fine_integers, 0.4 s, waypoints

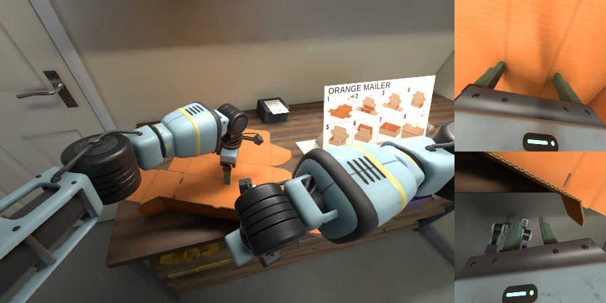R 337 -50 895, 18 -3 -98, 47 -88 11, 36. L 610 7 835, 0 0 -100, -99 15 0, 99. Base. Camera 193 3 1320, 72 3 -69, 4 -100 0
33747,-5046,89502,29665,7520,2554,3596,60952,712,83490,-20505,23745,36,9925,0,0,0

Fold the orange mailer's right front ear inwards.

31934,-9106,87769,26938,15361,874,5191,60938,622,82586,-20529,23700,-11,10000,-2,3,0
